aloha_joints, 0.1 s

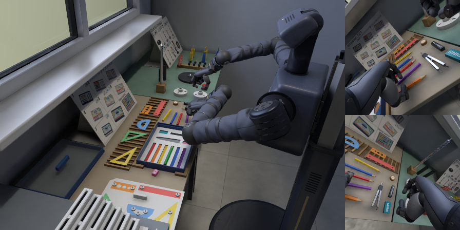R joints 94 69 -101 120 -125 63 -118, 521 -281 112, 1 0 -100, 100 -1 1, 8, tips 17 31 107, 18 64 108, 6 44 74, -10 40 66, -22 39 60. L joints 56 -6 -83 93 8 -108 92, 476 -124 29, 17 4 -98, -97 -18 -17, 8, tips 18 -30 106, 18 -63 107, 6 -43 74, -10 -40 66, -21 -39 59. Torso joints 555. Base. Camera -28 1054 816, 40 -75 -52, -87 -49 3
[0.978, -0.102, -1.450, 1.628, 0.141, -1.888, 1.600, 0.08, 0.018, -0.030, 0.106, 0.018, -0.063, 0.107, 0.006, -0.043, 0.074, -0.010, -0.040, 0.066, -0.021, -0.039, 0.059, 1.646, 1.196, -1.756, 2.102, -2.174, 1.092, -2.058, 0.08, 0.017, 0.031, 0.107, 0.018, 0.064, 0.108, 0.006, 0.044, 0.074, -0.010, 0.040, 0.066, -0.022, 0.039, 0.060, 0.555, 0.000, 0.000, 0.000]

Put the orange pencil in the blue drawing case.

[0.985, -0.102, -1.466, 1.622, 0.154, -1.875, 1.619, 0.08, 0.018, -0.030, 0.106, 0.018, -0.063, 0.107, 0.006, -0.043, 0.074, -0.010, -0.040, 0.066, -0.021, -0.039, 0.059, 1.647, 1.197, -1.756, 2.101, -2.171, 1.092, -2.059, 0.09, 0.017, 0.031, 0.107, 0.018, 0.063, 0.108, 0.006, 0.044, 0.074, -0.010, 0.040, 0.066, -0.021, 0.038, 0.059, 0.555, 0.000, 0.000, 0.000]
